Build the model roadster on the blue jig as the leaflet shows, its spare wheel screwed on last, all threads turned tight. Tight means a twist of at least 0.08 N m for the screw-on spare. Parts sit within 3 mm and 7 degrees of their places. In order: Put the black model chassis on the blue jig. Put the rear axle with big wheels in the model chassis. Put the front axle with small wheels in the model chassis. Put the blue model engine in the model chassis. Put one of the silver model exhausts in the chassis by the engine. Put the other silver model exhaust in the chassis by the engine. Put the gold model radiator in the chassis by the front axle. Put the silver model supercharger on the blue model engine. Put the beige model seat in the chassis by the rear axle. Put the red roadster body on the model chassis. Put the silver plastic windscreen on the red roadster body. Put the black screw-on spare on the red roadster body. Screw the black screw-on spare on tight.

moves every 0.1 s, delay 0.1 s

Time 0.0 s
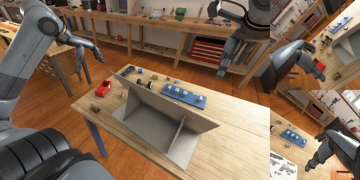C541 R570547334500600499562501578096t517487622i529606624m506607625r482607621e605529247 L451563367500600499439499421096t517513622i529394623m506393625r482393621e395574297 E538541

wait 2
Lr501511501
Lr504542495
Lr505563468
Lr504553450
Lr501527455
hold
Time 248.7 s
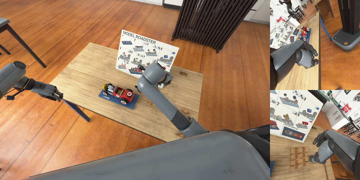C558 R537639348498600500576502565045t517516624i526577625m506577624r487540566e571620265 L379659335500600499400500495011t517459623i525432625m506432625r486457556e386576265 E487558

hold
hold
R500500500
hold
hold
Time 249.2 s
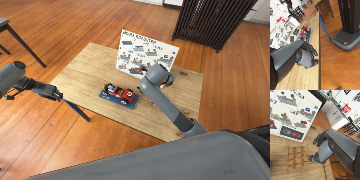C558 R538639347498600499576502565045t517516624i526577625m506577624r487540566e573620264 L379659335500600499400500495011t517459623i525432625m506432625r486457556e386576264 E487558

hold
hold
hold
hold
hold
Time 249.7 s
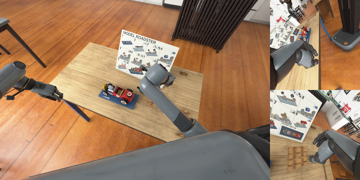C558 R538639347498600499576502565045t517516624i526577625m506577624r487540566e572620264 L379659335500600499400500495011t517459623i525432625m506432625r486457556e386576264 E487558

hold
hold
hold
hold
hold
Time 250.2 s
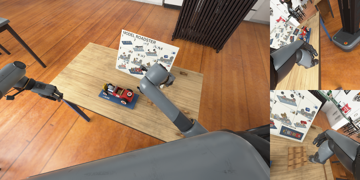C558 R538639347498600499576502565045t517516624i526577625m506577624r487540566e572620264 L379659335500600499400500495011t517459623i525432625m506432625r486457556e386576264 E487558

hold
hold
hold
hold
hold
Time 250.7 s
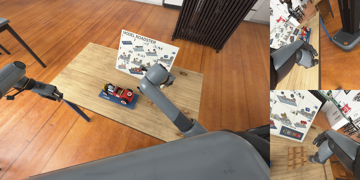C558 R538639347498600499576502565045t517516624i526577625m506577624r487540566e572620264 L379659335500600499400500495011t517459623i525432625m506432625r486457556e386576264 E487558

done
